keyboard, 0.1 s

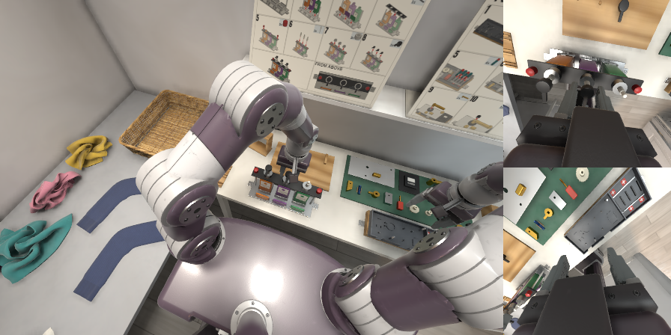R 523 603 194, -1 100 1, 59 1 -80, 74. L 131 630 346, 0 100 0, 93 0 -36, 36. Base. Camera 819, 0 86 51, 100 0 0

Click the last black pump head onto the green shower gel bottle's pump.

L> r8
